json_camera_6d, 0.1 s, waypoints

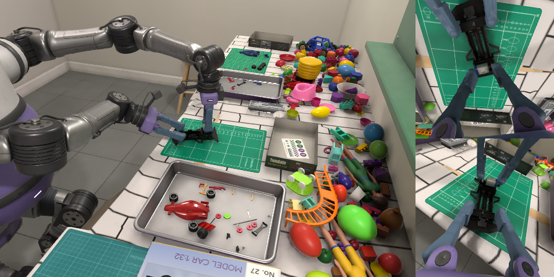R -89 -23 966, 87 34 36, 10 58 -81, 44. L 0 -49 959, -2 81 58, -11 -58 81, 31. Camera 573, 2 -81 -58
{"right": {"position": [-0.089, -0.023, 0.966], "rotation": [0.483, -0.738, -0.472, 0.103, 0.583, -0.806], "gripper": 0.044}, "left": {"position": [0.000, -0.049, 0.959], "rotation": [-0.994, 0.051, -0.100, -0.111, -0.577, 0.809], "gripper": 0.031}}

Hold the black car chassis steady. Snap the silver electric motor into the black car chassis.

{"right": {"position": [-0.089, -0.024, 0.966], "rotation": [0.483, -0.738, -0.471, 0.103, 0.582, -0.806], "gripper": 0.026}, "left": {"position": [-0.001, -0.043, 0.963], "rotation": [-0.992, 0.059, -0.110, -0.124, -0.577, 0.808], "gripper": 0.030}}
